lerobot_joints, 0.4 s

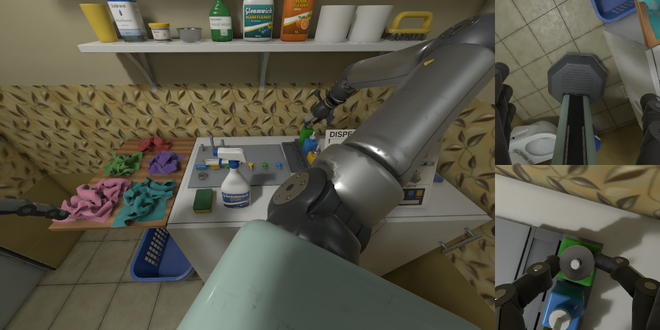R joints 38 132 -80 84 -25 27 -159, 187 -873 1007, 39 -32 -86, -62 -79 1, 29, tips 0 -25 145, 23 96 135, 0 22 146, -23 98 133. L joints 142 10 -117 96 -69 50 -98, 485 29 1132, 0 0 -100, 0 -100 0, 126, tips 0 76 145, 23 -74 147, 0 -74 147, -23 -74 147. Torso joints 676. Base. Head -61 42. Camera 94 -76 1409, 36 -64 -68, -87 -49 0
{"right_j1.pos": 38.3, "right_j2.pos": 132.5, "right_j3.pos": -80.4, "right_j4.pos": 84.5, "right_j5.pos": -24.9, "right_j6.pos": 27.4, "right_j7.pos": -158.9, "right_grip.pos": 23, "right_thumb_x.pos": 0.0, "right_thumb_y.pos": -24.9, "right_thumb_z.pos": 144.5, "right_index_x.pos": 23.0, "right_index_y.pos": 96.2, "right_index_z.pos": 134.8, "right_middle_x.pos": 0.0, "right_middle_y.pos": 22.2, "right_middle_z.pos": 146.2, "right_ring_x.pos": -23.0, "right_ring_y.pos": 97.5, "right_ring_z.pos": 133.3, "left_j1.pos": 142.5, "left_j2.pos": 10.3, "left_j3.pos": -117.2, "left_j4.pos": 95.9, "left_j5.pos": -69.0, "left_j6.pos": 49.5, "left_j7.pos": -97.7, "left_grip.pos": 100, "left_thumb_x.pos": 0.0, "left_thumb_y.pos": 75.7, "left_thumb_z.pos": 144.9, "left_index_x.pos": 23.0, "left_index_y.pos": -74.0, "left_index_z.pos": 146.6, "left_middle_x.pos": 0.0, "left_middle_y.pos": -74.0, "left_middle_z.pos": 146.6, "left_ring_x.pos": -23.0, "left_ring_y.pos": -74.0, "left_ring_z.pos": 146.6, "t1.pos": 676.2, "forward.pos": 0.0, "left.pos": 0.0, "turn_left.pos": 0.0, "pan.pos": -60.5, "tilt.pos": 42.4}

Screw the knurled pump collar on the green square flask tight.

{"right_j1.pos": 36.5, "right_j2.pos": 131.6, "right_j3.pos": -72.3, "right_j4.pos": 91.0, "right_j5.pos": -38.8, "right_j6.pos": 9.9, "right_j7.pos": -132.3, "right_grip.pos": 11, "right_thumb_x.pos": 0.0, "right_thumb_y.pos": -16.4, "right_thumb_z.pos": 142.1, "right_index_x.pos": 23.0, "right_index_y.pos": 84.5, "right_index_z.pos": 141.9, "right_middle_x.pos": 0.0, "right_middle_y.pos": 10.9, "right_middle_z.pos": 142.9, "right_ring_x.pos": -23.0, "right_ring_y.pos": 87.4, "right_ring_z.pos": 140.0, "left_j1.pos": 142.4, "left_j2.pos": 10.2, "left_j3.pos": -117.2, "left_j4.pos": 95.9, "left_j5.pos": -68.9, "left_j6.pos": 49.4, "left_j7.pos": -97.6, "left_grip.pos": 100, "left_thumb_x.pos": 0.0, "left_thumb_y.pos": 75.7, "left_thumb_z.pos": 144.9, "left_index_x.pos": 23.0, "left_index_y.pos": -74.0, "left_index_z.pos": 146.6, "left_middle_x.pos": 0.0, "left_middle_y.pos": -74.0, "left_middle_z.pos": 146.6, "left_ring_x.pos": -23.0, "left_ring_y.pos": -74.0, "left_ring_z.pos": 146.6, "t1.pos": 676.7, "forward.pos": 0.0, "left.pos": 0.0, "turn_left.pos": 0.0, "pan.pos": -60.5, "tilt.pos": 42.4}
